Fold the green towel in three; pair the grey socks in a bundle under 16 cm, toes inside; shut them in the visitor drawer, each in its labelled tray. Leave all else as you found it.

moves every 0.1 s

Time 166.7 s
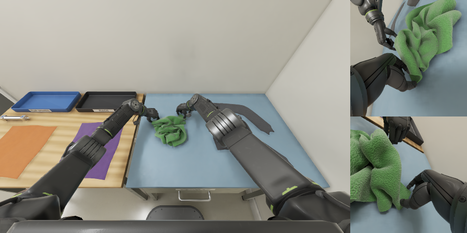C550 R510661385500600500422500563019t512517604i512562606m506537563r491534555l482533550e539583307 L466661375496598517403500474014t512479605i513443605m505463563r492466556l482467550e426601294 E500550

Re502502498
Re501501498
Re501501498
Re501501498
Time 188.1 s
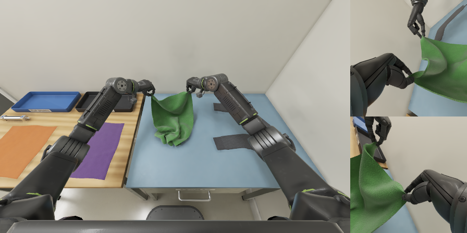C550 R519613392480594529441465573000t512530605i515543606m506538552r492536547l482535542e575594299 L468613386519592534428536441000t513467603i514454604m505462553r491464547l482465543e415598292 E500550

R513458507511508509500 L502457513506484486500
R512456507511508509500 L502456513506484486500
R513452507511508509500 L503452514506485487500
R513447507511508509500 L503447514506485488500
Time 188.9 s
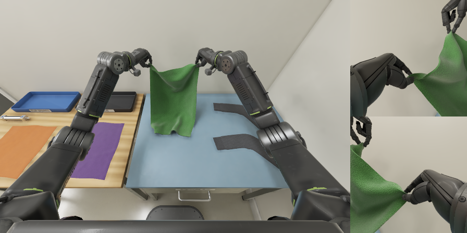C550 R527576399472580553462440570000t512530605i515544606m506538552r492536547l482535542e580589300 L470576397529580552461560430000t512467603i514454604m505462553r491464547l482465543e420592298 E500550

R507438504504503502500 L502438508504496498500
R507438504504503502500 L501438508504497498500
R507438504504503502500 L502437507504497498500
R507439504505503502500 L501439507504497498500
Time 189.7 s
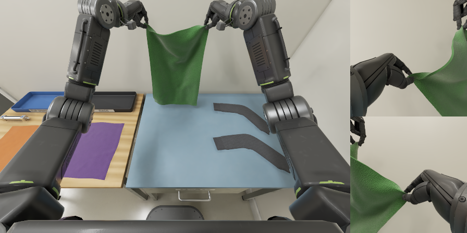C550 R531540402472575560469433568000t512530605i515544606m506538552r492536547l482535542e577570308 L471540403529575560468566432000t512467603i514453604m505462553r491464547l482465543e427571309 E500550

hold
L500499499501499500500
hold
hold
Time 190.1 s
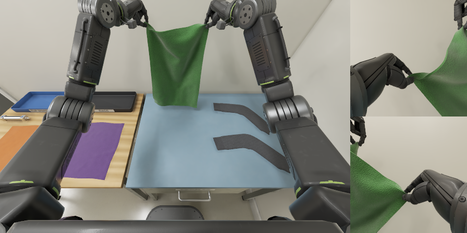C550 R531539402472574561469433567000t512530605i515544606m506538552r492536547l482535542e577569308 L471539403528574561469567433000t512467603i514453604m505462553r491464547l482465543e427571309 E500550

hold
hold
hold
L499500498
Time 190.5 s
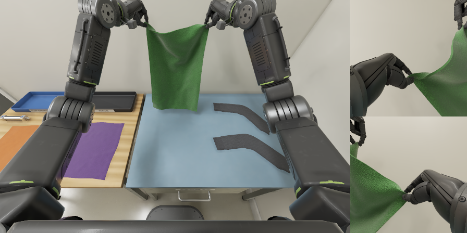C550 R531539402472574561469433567000t512530605i515544606m506538552r492536547l482535542e577570308 L471539403528574561469567433000t512467603i514453604m505462553r491464547l482465543e427571309 E500550

hold
L499499497
hold
hold
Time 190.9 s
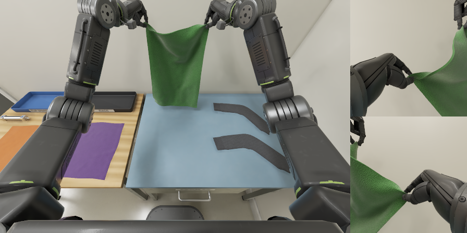C550 R531539402472574561469433567000t512530605i515544606m506538552r492536547l482535542e577570308 L470539403528574561469567433000t512467603i514453604m505462553r491464547l482465543e427571309 E500550

hold
hold
hold
hold
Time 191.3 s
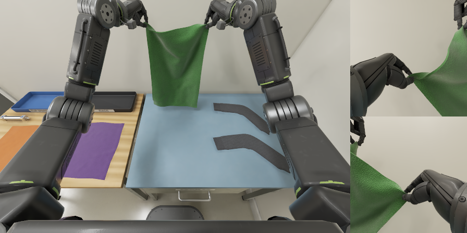C550 R531539402472574561469433567000t512530605i515544606m506538552r492536547l482535542e577570308 L470539403528574561469567433000t512467603i514453604m505462553r491464547l482465543e427571309 E500550

hold
hold
hold
hold
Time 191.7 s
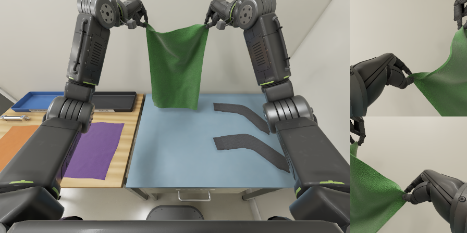C550 R531539402472574561469433567000t512530605i515544606m506538552r492536547l482535542e577570308 L470539403528574561469567433000t512467603i514453604m505462553r491464547l482465543e427571309 E500550

R499504484498498501500 L498504483498503499500
R499510468495495503500 L496510468495506497500
R498515454492492504500 L494515454493508496500
R499518448491490505500 L494517448491509495500e473523482
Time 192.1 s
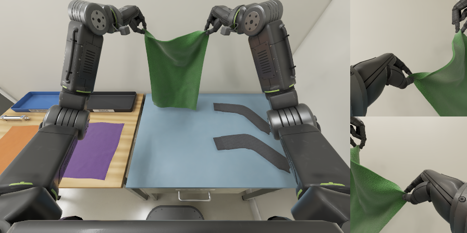C550 R531543391466576555467436569000t512530605i515544606m506538552r492536547l482535542e581574305 L469543391535576555466564431000t512467603i514453604m505462553r491464547l482465543e422576306 E500550

R499521447489489506500 L495520447488511494500
R500524448486488506500 L495523448486512494500e470517479
R500527450484487506500e522517480 L496527450484513494500e467512477
R501529451483487506500e523515479 L497529451483512494500e463506474
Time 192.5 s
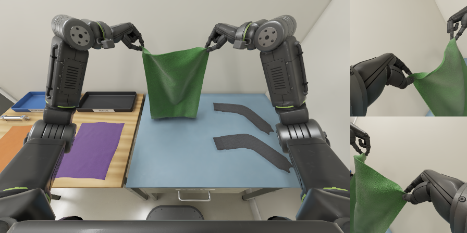C550 R530552373453580537462444574000t512530605i515544606m506538552r492536547l482535542e589582298 L468552373546581536461556427000t512467603i514453604m505462553r491464547l482465543e411583299 E500550

R501531452482488506500e528509476 L498532452481511494500e466506474
R501534454481490505500e526509476 L499535454481510495500e467504473
R501538457480491504500e527506475 L499537456480509496500e473506473
R501540459480493503500e525505474 L500540459480507496500e479509474
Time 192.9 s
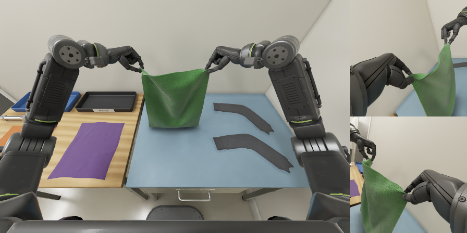C550 R530563359446583516457457579000t512530605i515543606m506538552r492536547l482535542e599586290 L468563359553583515456543421000t512467603i514454604m505462553r491464547l482465543e399585289 E500550

R501542461480494502500e521506474 L500542461480506497500
R500543461480495502500 L500543462480505498500
R500544462479496501500 L499544462480504499500e481504474
R500545462479497501500 L499544462480503499500e481501474
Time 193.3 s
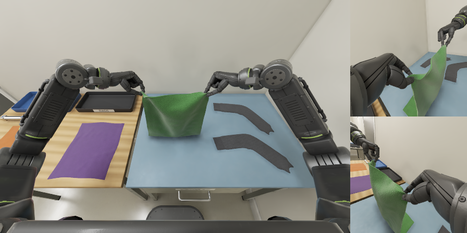C550 R530580343444582490453478585000t512530605i515543606m506538552r492536547l482535542e606589280 L468580343556582490452522415000t512467603i514454604m505462553r491464547l482465543e393589280 E500550

R500544462480498500500 L499544462480502500500e483502474
R500544462481498500500 L500544462480502500500
R500544462481499499500 L500544462480501501500
R501545462481499499500 L500544462481500501500
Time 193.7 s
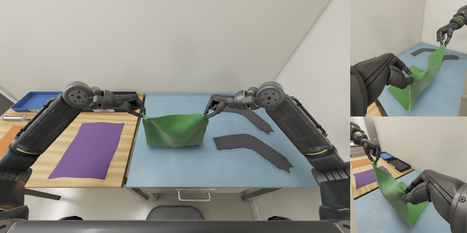C550 R530596329444577470451498587000t512529605i515543605m506538552r492536547l482535542e610593270 L468596329556577470451502413000t512467603i514454604m505462553r491464547l482465543e387590270 E500550

R501545463482500499500 L500545462483500501500
R500545463485500500500 L500545462485500500500
R500545463488501501500 L499545463487499499500
R500545462490502502500 L499545463490498498500
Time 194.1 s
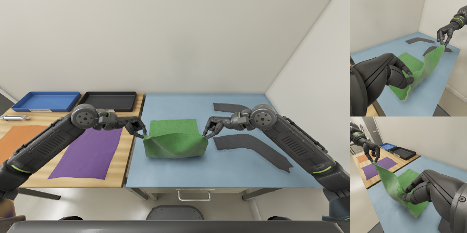C550 R530612316443570458452513587000t511529605i515543605m506538552r492536547l482535542e613596260 L468612316557570457452486413000t512467603i514454604m505462553r491464547l482465543e384592260 E500550

R501545462493503502500 L499545463493497498500
R501545463496504502500 L500545463496496498500
R501546463497504502500 L499546463497496498500
R501545464498504503500 L499545464498496497500
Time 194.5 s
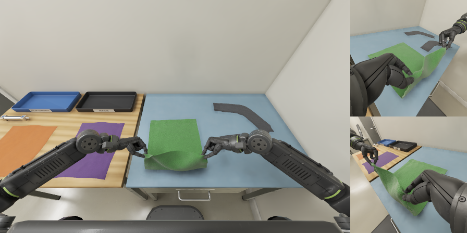C550 R530629303439566456456517588000t511529605i515543605m506538552r492536547l482535542e617596247 L468628303561566456456483412000t511467603i514454604m505462553r491464547l482465543e381592248 E500550

R500541467498504503500 L499541467498496497500
R500535472499503502500 L500535472499497498500
R500522482499502501500 L500522481499498499500
R501510491 L499510491
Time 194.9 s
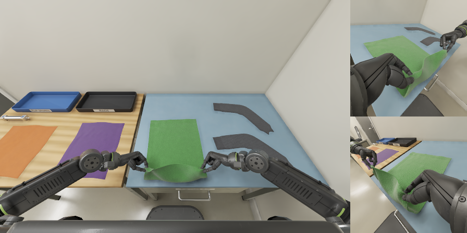C550 R530640295435563458459517589000t511529605i515543605m506538552r492536547l482535542e617596238 L468639295565563457458483411000t511467603i514454604m505462553r491464547l482465543e380592240 E500550

hold
hold
hold
hold
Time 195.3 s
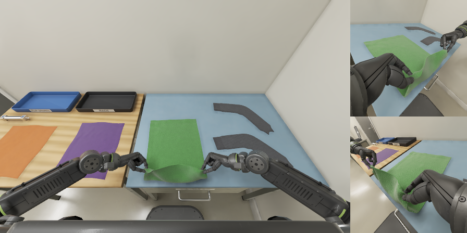C550 R530640294435563458459517589000t511529605i515543605m506538552r492536547l482535542e617595237 L468640294565563457458482411000t511467603i514454604m505462553r491464547l482465543e380591240 E500550

hold
hold
L501500500
hold
hold
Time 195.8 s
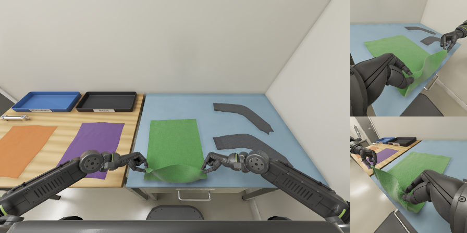C550 R530640294435563458459517589000t511529605i515543605m506538552r492536547l482535542e617595237 L468640295565563457458482411000t511467603i514454604m505462553r491464547l482465543e380592240 E500550

hold
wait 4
R501500513504499497500 L499500510504500503500
R502501527508497494500 L498500522507499506500
R503502539511496491500 L498502533511499509500
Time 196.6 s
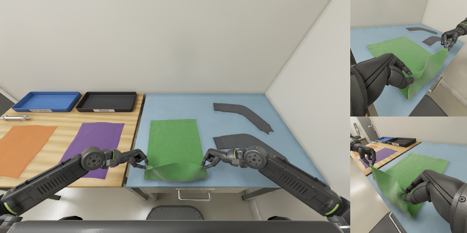C550 R531641301439568460457514589000t511529605i515543605m506538552r492536547l482535542e616597240 L468640300562568461459485410000t511467603i514454604m505462553r491464547l482465543e381593241 E500550

R504504542513497490500 L498504537513498511500
R503505540516499491500 L498506535516497510500
R502507535518500492500 L498507531518497510500
R501509529520502493500 L498509526519496509500
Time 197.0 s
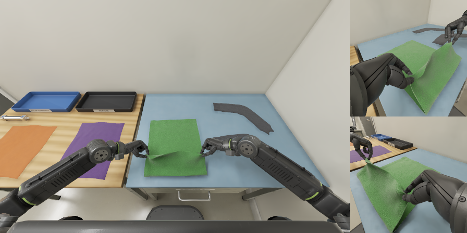C550 R532643313447580471456504590000t512529605i515543605m506538552r492536547l482535542e612602246 L467643311554580474463496407000t511467603i514454604m505462553r491464547l482465543e384599245 E500550

R500510526520503493500 L499510523519496508500
R499511523520503494500 L499511521520496507500
R499512521520503495500 L500512520520496507500
R498513520520504495500 L500512519520496506500
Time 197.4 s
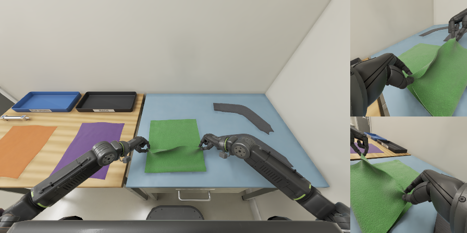C550 R532648324453588495459483590000t512529605i515543605m506538552r492536547l482535542e608607247 L466647321547588499467517407000t512467603i514454604m505462553r491464547l482465543e389604244 E500550

R499513519520504495500 L500512519520496506500
R498513519520505495500 L500514518519496507500
R498515518518505494500 L500515517517495508500
R498517514510506491500 L501517513509494510500
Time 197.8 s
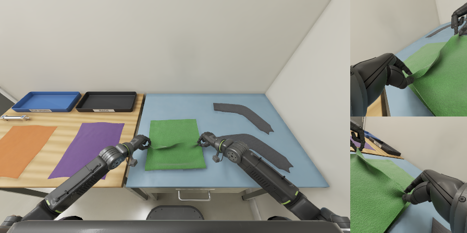C550 R531653333460590518462466586000t512530605i515543606m506538552r492536547l482535542e602613244 L466652329538590521469534411000t512467603i514454604m505462553r491464547l482465543e396612240 E500550

R498518508500507488500 L501518508499493512500
R498517503492507487500 L502518504491493513500
R498515501488507487500 L501516501487493512500
R499510500491505491500 L501510500490495508500
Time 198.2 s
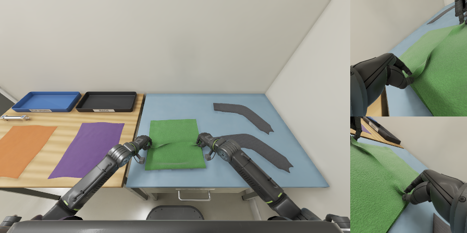C550 R531659334475596512465480591000t512529605i515543605m506538552r492536547l482535542e592620245 L466659331523596514473520406000t511467603i514454604m505462553r491464547l482465543e405619241 E500550

hold
hold
hold
hold
R500500501 L500500500
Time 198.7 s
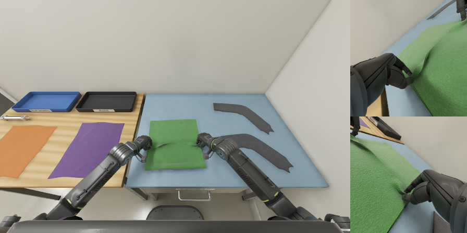C550 R531660334478597510466482592000t512529605i515543605m506538552r492536547l482535542e591621246 L466660330521597512473517405000t511467603i514454604m505462553r491464547l482465543e407620242 E500550

R500500502t502511496i501492496m500499503r500499501l500500501 L500500502t502497499i500504499m500500502r500500501l500500501
R500500503t501497499i499508500m500499505r500498505l501499503 L500499503t501508501i499493501m500501503r500502506l501501502
R500500503t501488500i498518500m500499508l501498506 L500499503t501516502i498485502m500501508r500502505l501502506
R500500503t501485500i498519499m499501506l500499504 L500500503t501517501i499484501m500501505r500501507l500501504
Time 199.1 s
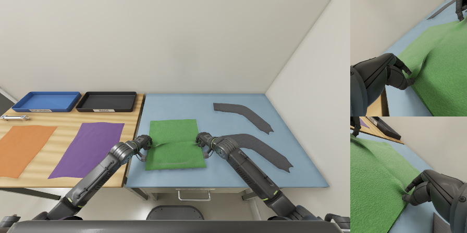C550 R531660335478597510466483592003t512528604i514549605m506537557r492534551l482534545e590621247 L466659332521597512473517405004t512473604i513448605m505463556r491466551l482466545e407620243 E500550

R500500503t501485500l500499502 L500500503t500515501m500500502l500501502
R500500502t500488500i500506500m500500502r500500502l500500501 L500500503t500511500i500496500m500500502r500500502l500500501
R500500502t499490500l500500501 L500500502t500509500m500500503r500500501l500500501
Rt498492500i500499500 L500500501t499507500
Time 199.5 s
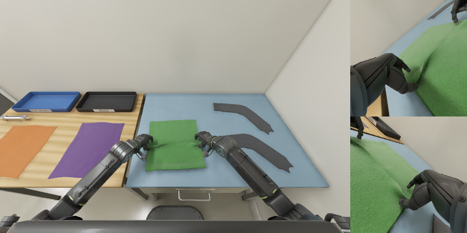C550 R531660336478597510466483592022t514516604i513564605m505537561r492534553l482533548e590621248 L466660333521597512473517405022t514485604i513437605m505463561r491466555l482467548e407620244 E500550

Rt498493500i500499500m500499501r500500502l500500501 Ll500500501
Rl500500501
R500501499t497496500 Lt498503501
Rr500500501l501499501 Lt498502501l501500501
R500498500t497494500i500503500 L500497500t497504501i500497500
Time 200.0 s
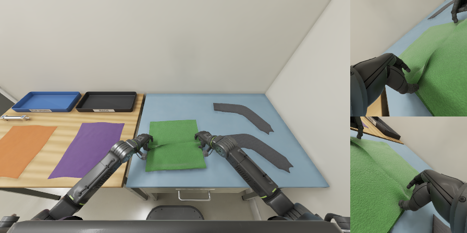C550 R531660337478597510466483592024t514513604i513563605m505536562r492534555l482533549e590621248 L466659333521597512473517405024t514487604i513437606m505463562r491466555l482467549e407620244 E500550

R500485503t497494501 L500484503t497505500
R500471507501498499500t497494501 L500471508501502501500l500501501
R499469515501492497500t498498501 L501469515501508503500t499501500
R497475522502485495500t501504500 L502476522502515505500t501497500
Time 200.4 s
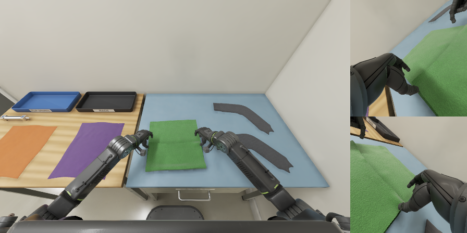C550 R531652339479597510463483591031t511507605i513566605m505536562r492534555l483532550e591619252 L466652336520597512470517406030t511491605i513434606m505463562r491466555l482467550e405618249 E500550

R497487525503481494500 L502487526502519507500t501496500
R497494526503479494500t502505500 L501494527502521507500
R498498525503479493500 L501498526502521507500
R498499524503479493500 L501499525502521506500
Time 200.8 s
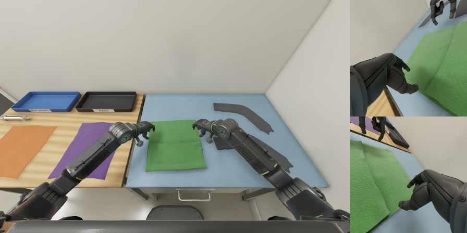C550 R530649348485598508440484578026t513513605i513566605m505536562r492534555l483532550e593613265 L467649345514599509447516417026t512488605i513434606m505463562r491466555l482468550e403612262 E500550

R497499524503480494500 L501500525503521507500
R497499524503480494500 L501500525503521507500
R497500524503480493500 L502500526503520507500
R497500524503479493500 L502500526502520507500
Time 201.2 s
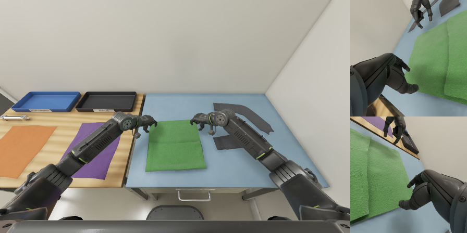C550 R529650357491599508421487560025t513513605i513566605m505536562r492534555l483532550e590608277 L467650354508599510426512434026t512488605i513434606m505463562r491466555l482468550e404607274 E500550

R497500524503479493500 L502500525502521507500
R497500524504479493500 L502499525502521507500
R497500524504479493500 L502499525503521507500
R497500524503480493500 L503500525503520507500
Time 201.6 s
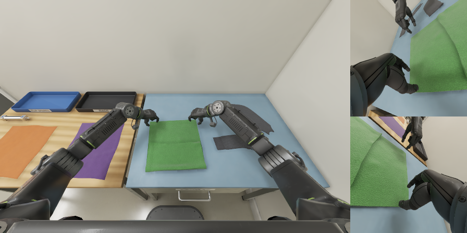C550 R528650366497599511407493537025t513513605i513566605m505536562r492534555l483532550e583603288 L467650364502599510411507455026t512488605i513434606m505463562r491466555l482468550e411603285 E500550

R497499524503480493500 L502500524503520507500
R497499522503481494500 L502500522502519506500
R497499514503487495500 L502499515502513504500
L501498507501507503500
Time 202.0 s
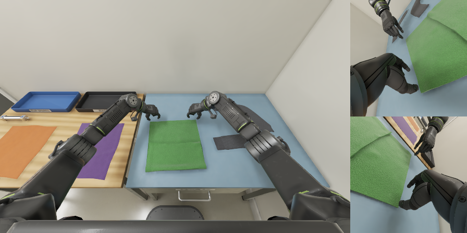C550 R528651374501599513401499517025t513513605i513566605m505536562r492534555l483532550e573597297 L468651371498599513403501475026t512488605i513434606m505463562r491466555l482468550e420598294 E500550

R499498499501498499500 L501498500
R501498498
hold
hold
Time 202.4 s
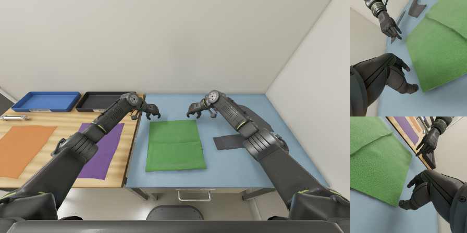C550 R527650375502599514401500513025t513513605i513566605m505536562r492534555l483532550e572597298 L468650372497599513402499479026t512488605i513434606m505463562r491466555l482468550e421598295 E500550

R499508497 L498508496500499499500
R499516495499499500500 L497517493501498499500
R499522495 L497522492
R500522496 L498522494
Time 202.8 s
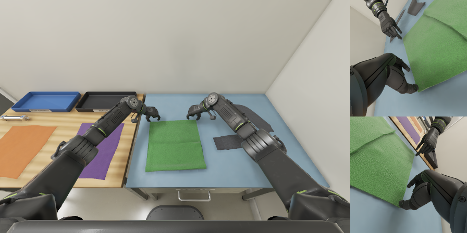C550 R527655374501599513401500512025t513513605i513566605m505536562r492534555l483532550e570598298 L467655371497599514403500477026t512488605i513434606m505463562r491466555l482468550e420600293 E500550

R500520497 L499520496500499500500
R501516497 L500516498
R500510498 L501510498
hold
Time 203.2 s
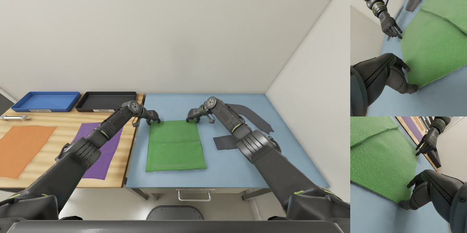C550 R527661373501599513401500512025t513513605i513565605m505536562r492534555l483532550e567599298 L467661370497599514403501476026t512488605i513435605m505463562r491466555l482468550e422602293 E500550

hold
Lt501499500
hold
Rt500502500i500497500 Lt501497500i500503500
R499502499t500504500i500495500 L501501500t501495500i500505500
R498501499 L503501500
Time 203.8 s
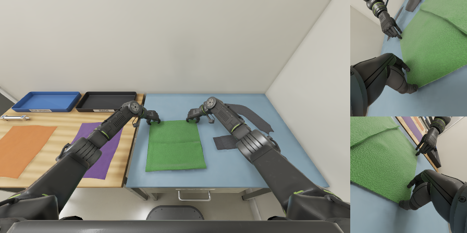C550 R527661374501599513401500512024t512514605i512564605m505536562r492534555l483532550e567599299 L467661371497599514403501476024t512486605i512436605m505463562r491466555l482468550e423602293 E500550

R497501499t500505500i500495500 L503502500t501495500i501506500
R497502499t500505500i500495500 L504502499t501495500i501506500
R497502498t501505500i500495500 L504502499i500506500
R496502498t501505500i500495500 L504502499t501495500i500506500
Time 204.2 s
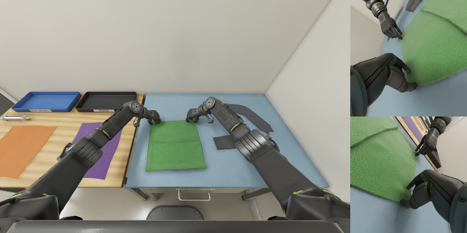C550 R526661374501599514401500512018t512518605i512560605m505536562r492534555l483532550e566599299 L469661371497599514403501476017t512482605i512441606m505463562r491466555l482468550e424602294 E500550

R496502498t501505500i500495500 L503502499t500495500i500506500
R496502498t501506500i501495500 L503502499t501495500i501506500
R496502498t501506500i501495500 L504502499t501494500i501507500
R496502498t501506500i501495500 L504502499t501495500i501507500
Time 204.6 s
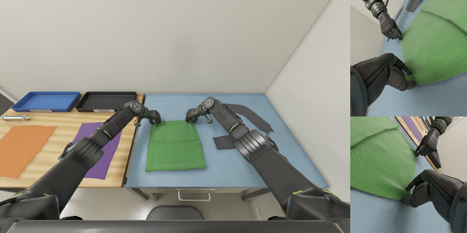C550 R525661374502599514401500512011t512522605i513555605m505536562r492534555l483532550e566599299 L470661371497599514403501476011t512478605i513446606m505463562r491466555l482468550e424602294 E500550

R496502498t501506499i501495500 L504502499t500494500i501507500
R496502498t500506499i500495500 L503502499t500494500i501507500
R497502498t500506499i500495500 L503502499t500494499i501507499
R497502498t500504500i500496500 L503502499t500493499i501507498
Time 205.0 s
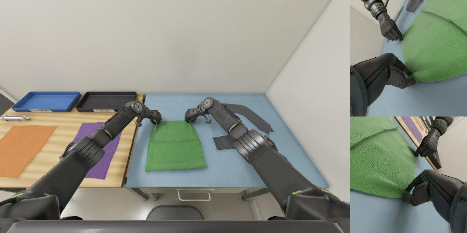C550 R523661374501599514401500512002t512528604i513549605m505536562r492534555l483532550e565599299 L471661371497599514403501476001t512472605i513454606m505463562r491466555l482468550e425602294 E500550

R497502498t501504500i501495500 L504502499t501493499i501508498
R497502498t501505500i501495500 L504502499t501497499i501503499
Rt501506500i501495500 Lt501491497i501509497m500500499r500500499l501500499
R499502499t501507500i501494499 Lt502484494i503515494m500500497r500500497l501500498
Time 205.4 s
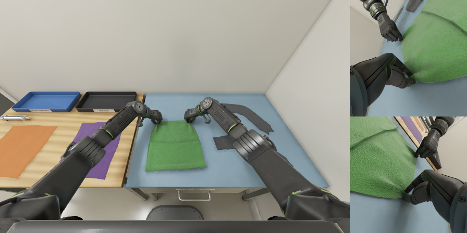C550 R522661374502599514401500512000t511528605i514545606m505536562r492534555l483532550e565599299 L472661371497599514403500476000t512472605i514456606m505463562r491466555l482468550e426602294 E500550

R499502499t501504499 Lt502481494i503517493
Rt502511497i501491497r500500499 Lm500500497l501500498
Rt502518494i502486494m500500498r500500497l500500498 Lm500500497r500500498l501500498
R500500497501500500500t503522492i503482492m500500497 L501500498r500500498
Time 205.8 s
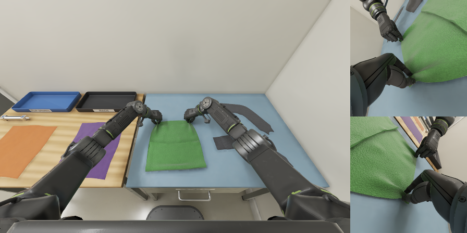C550 R522661374502599514401500512000t512528606i515542605m505536562r492534554l483532549e564599299 L473661371497599514403500476000t512471605i514457606m505463558r491466552l483468548e426602294 E500550

R501491490504500499500 L501490490503500501500i503517493m500500497r500500498l500500498
R502479481507500499500t502523492m500500497r500500498l501500498 L501479481507500502500r500500498l500500498
R502466473510500499500m500500497r500500498 L501467473511500503500t502481493m500500498r500500498
R502460468512499499500r500500498l501500498 L502461468512500503500m500500498r500500498l500500498
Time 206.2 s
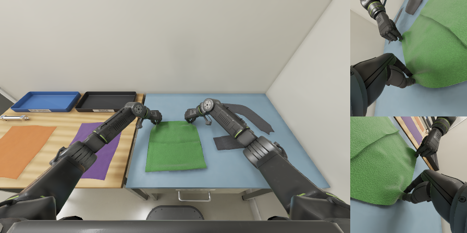C550 R522655368503598521401501513000t511530606i515542605m505536558r492534552l483532547e575603292 L473655366495598521403500476000t512472605i514457605m505463555r492466550l482467545e417603288 E500550

R501462469512499499500m500500497r500500498l500500498 L502462469511500502500m500500498r500499498l500499498e466495481
R501468474510499500500r499500498 L502468474510500502500
R500480484506500500500m500500498r499500498l500500498 L501480484m500499499
R500490492m500500498r500501498l500501499 Lm500499499r500499499l500499499
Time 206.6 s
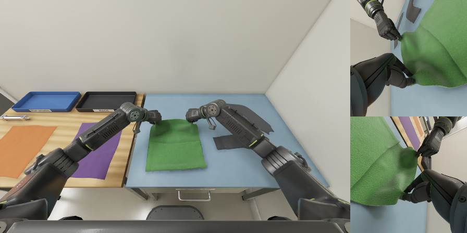C550 R522643361504594533401500512000t511530606i515542605m505536555r492534549l483533545e587604285 L473644358492594533403500476000t512472605i514457605m505463553r492466548l482467544e407602283 E500550

Rm500501498l500501499
Rr500501499 L500499499
Rm500501499l500501499 Lr500499499l500499500
Rr499501499
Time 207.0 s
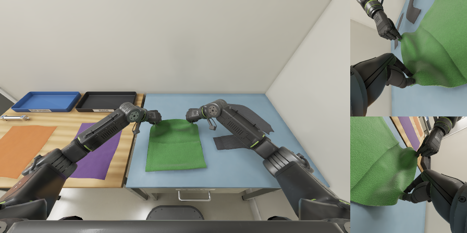C550 R522643360504594534401500512000t511530606i515542605m505537553r492535548l482534544e587604285 L473643357492594533403500476000t512472605i514457605m505462553r492465547l482466543e406602282 E500550

R501498497501500500500e503497501 L500498497501501500500
R501492487505500499500l500501499 L501491486505501501500
R502485473511500499500r500501499 L502484473511500502500
R502480459516500498500 L503480460516500504500
